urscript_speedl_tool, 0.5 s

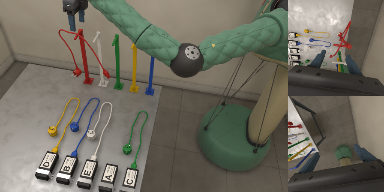R 26 461 1338, 0 100 0, 29 0 96, 110. L -243 571 931, -7 100 1, 31 1 95, 64. Camera 1757, 4 73 69, 100 -5 0

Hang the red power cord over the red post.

speedl(in_tool([-0.001, 0.000, -0.001, 0.00, 0.00, 0.00]), a=5) # right
rq_move(0) # right
speedl(in_tool([-0.094, -0.071, -0.079, -0.01, 0.00, 0.00]), a=5) # left
rq_move(0) # left
